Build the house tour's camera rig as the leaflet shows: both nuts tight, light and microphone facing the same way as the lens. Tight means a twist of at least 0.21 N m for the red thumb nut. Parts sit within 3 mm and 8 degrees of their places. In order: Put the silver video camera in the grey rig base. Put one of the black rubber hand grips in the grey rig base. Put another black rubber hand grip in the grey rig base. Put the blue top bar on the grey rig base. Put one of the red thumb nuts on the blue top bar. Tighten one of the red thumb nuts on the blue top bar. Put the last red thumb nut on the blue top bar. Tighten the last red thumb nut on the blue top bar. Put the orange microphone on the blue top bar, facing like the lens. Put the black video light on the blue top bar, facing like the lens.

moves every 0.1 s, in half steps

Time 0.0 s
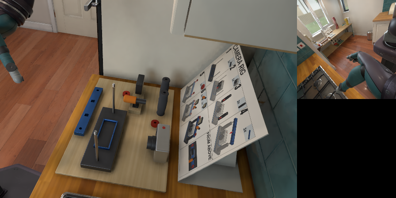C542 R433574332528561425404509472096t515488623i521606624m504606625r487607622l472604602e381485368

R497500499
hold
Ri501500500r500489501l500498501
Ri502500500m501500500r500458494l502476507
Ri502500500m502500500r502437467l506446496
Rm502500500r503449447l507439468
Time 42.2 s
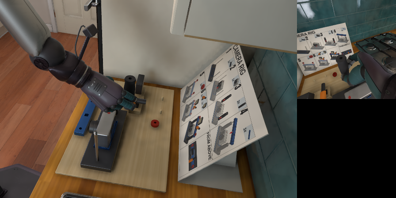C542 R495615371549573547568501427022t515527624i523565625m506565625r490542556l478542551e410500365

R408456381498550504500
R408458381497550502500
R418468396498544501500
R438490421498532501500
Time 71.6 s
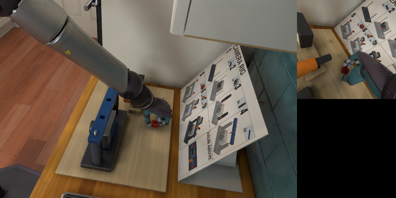C542 R521656389500600500593500537023t515527625i524565626m507566625r490540566l479539560e439540356

Rt501510497i499497498m499497498r500500497l500500498
Rt501518494i498494497m499493496l501500497
Ri499492498r500500497
Rt501517495i499491498m500491497r500500497l501501497
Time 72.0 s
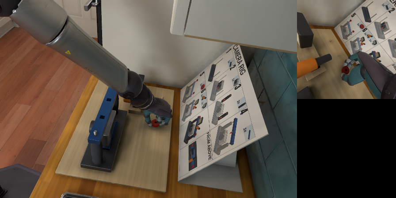C542 R521656389500600500593500537021t515530623i523565625m506566624r490540563l479539557e439540356

Rt501516495r500500497
Rr500500497l500500498
Rr500500497l500500498
hold
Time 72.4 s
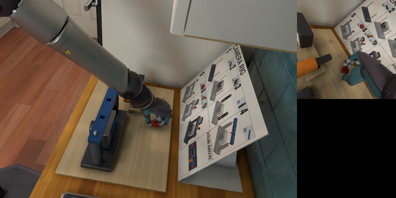C542 R521656389500600500593500537020t515530624i524565625m506566624r490540559l479540554e439540356

Rr500501497l500501498
R497492499
R497478499
R494460495r500501499l500501499
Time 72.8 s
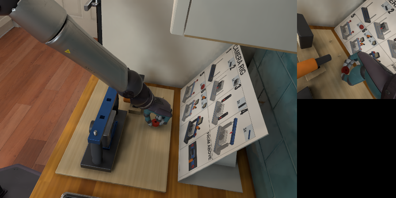C542 R521655389500600500593500537020t515530624i524565625m506566624r490541557l478541552e439540356

R488446489500504500500
R474430477500508500500
R455412460500514500500r499501499l500501499
R440396445500520500500
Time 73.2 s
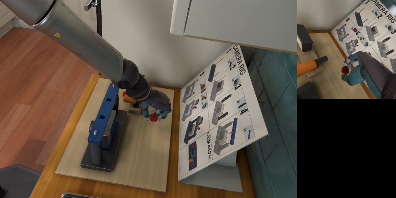C542 R518645385500600500594500533020t515530624i524565625m506566624r490542556l478542551e435531355

R429388433500524500500
R424386429500526500500
R422388425500526500500
R419396425501526502500
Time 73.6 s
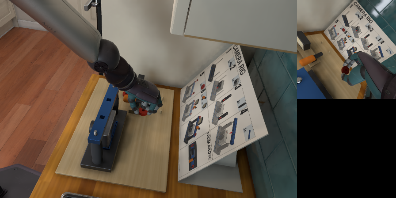C542 R508630376500600500597500522020t515530624i524565625m506566624r490542556l478542551e423513355

R415406420501526502500
R409422415501528502500
R402438407500532500500
R397452404498536501500
